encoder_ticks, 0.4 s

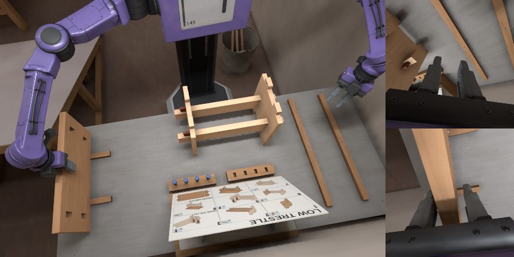R joints 102 65 60 53 -47 -93 15, 524 -613 203, 0 0 -100, 4 100 0, 46. L joints 109 82 66 99 -48 -87 -8, 491 403 242, 12 -29 -95, 73 67 -11, 30. Torso joints 765. Base. Camera 819 -171 1031, -39 4 -92, 20 98 -4
3205,2791,2732,2653,1515,992,2220,46,3290,2982,2798,3174,1502,1060,1960,30,765,0,0,2048

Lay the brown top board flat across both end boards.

3198,2791,2729,2653,1514,1004,2214,46,3290,2982,2798,3174,1502,1060,1960,30,765,0,0,2048
